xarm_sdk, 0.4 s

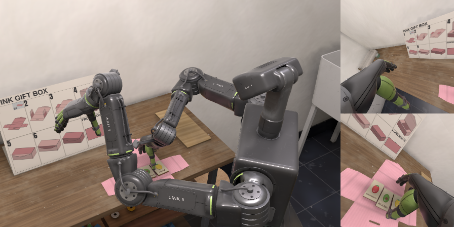R 428 -156 80, -1 2 -100, 66 -75 -2, 86, tips 15 -4 124, 24 97 125, 6 98 125, -10 40 66, -22 39 59. L 587 59 355, 0 0 -100, -100 0 0, 96, tips 15 12 123, 21 -106 124, 4 -106 125, -13 -107 122, -28 -104 102. Base. Camera 113 955 1166, 17 -78 -60, -97 -25 5
right.set_servo_cartesian([427.8, -155.8, 80.1, -178.9, -0.1, 41.1])
right.set_gripper_position(764)
right.move_thumb(15.2, -3.9, 124.5)
right.move_index(23.6, 97.2, 125.3)
right.move_middle(6.1, 97.6, 125.2)
right.move_ring(-10.2, 39.8, 66.2)
right.move_little(-21.6, 39.1, 59.4)
left.set_servo_cartesian([587.5, 58.9, 355.0, 179.8, 0.1, -89.9])
left.set_gripper_position(850)
left.move_thumb(15.0, 12.0, 123.1)
left.move_index(21.1, -105.6, 124.2)
left.move_middle(4.0, -106.2, 125.3)
left.move_ring(-12.6, -106.9, 121.5)
left.move_little(-28.2, -104.4, 102.2)
base.move(0.0, 0.0, 0.0)

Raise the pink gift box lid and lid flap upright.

right.set_servo_cartesian([427.4, -156.0, 80.1, -178.9, -0.1, 41.1])
right.set_gripper_position(769)
right.move_thumb(14.9, -4.4, 124.7)
right.move_index(23.7, 97.3, 125.3)
right.move_middle(6.2, 97.4, 125.2)
right.move_ring(-10.2, 39.7, 66.2)
right.move_little(-21.3, 39.1, 59.4)
left.set_servo_cartesian([586.9, 58.6, 355.4, 179.8, 0.1, -90.0])
base.move(-0.4, 22.0, -6.0)
